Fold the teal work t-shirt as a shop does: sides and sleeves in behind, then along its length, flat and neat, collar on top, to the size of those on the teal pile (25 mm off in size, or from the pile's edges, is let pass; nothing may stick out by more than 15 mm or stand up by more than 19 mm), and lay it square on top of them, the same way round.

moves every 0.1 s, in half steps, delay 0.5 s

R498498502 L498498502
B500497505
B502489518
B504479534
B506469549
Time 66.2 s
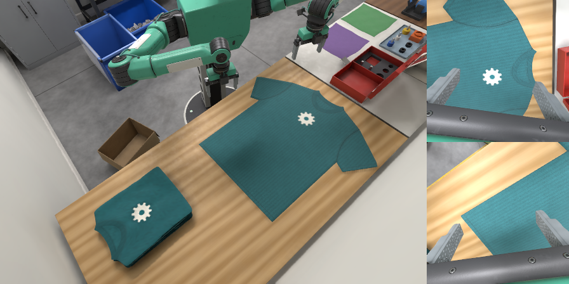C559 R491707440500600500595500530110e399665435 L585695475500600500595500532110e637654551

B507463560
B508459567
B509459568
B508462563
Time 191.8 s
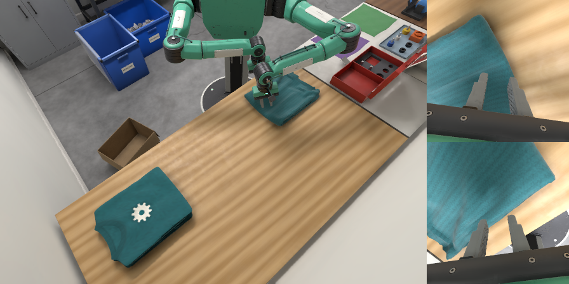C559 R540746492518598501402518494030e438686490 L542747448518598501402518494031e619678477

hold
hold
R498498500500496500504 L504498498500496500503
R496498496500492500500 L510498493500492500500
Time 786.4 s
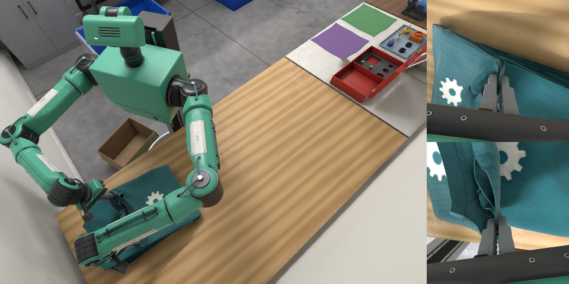C559 R376736334529593523428537442004e292696383 L410737290529593523428537441005e477676320

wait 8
R498500500500500498500 L496500502
R494502498 L492500498502500498500
R490504493502500496500 L490504495
R486506491 L486506493502500496500
R484508491504500496500 L484508493504500496500
R485510489504500496500 L482510491504500496500e458498498
R487512489502500494500 L484514491504500496500e458492500
R486512491502500496500 L486512491502500496500e462498500
R486514491502500496500 L488512493502500494500e464508500
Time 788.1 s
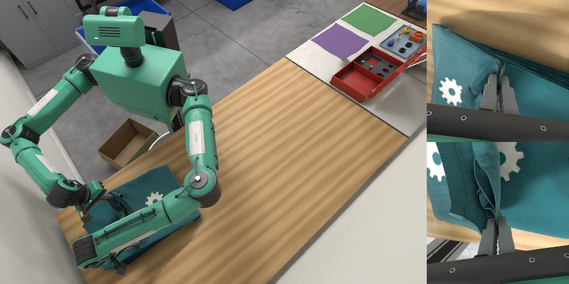C559 R375737333530592524428539442004e292697383 L409738289530592524428538442005e475677320

R488516491504500494500 L490514493504500494500
R488518493504500494500 L488518495504500494500
R490518495504500494500 L490518495502500494500
R492516498 L492516498502500496500
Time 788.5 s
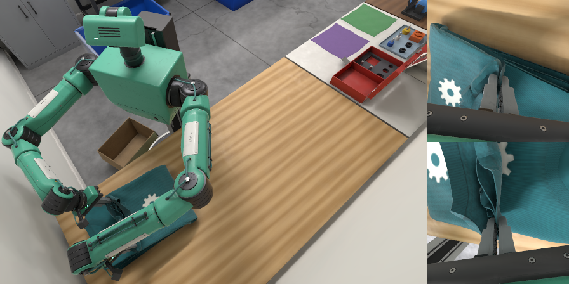C559 R372740330533591527430542443004e292699384 L406741287532591527429542443005e467677320

R492514498502500496500 L494514498504500496500
R494512498 L496512500
R496508500502500498500 L498508500
L498502502500500498500
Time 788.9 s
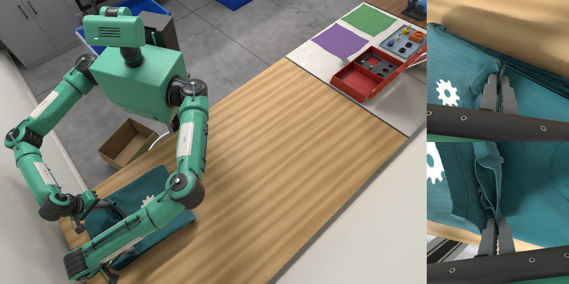C559 R370744328536589529431547444004e292702384 L404744285536589530431546444005e461679319

hold
R500498502 L500498502
hold
hold
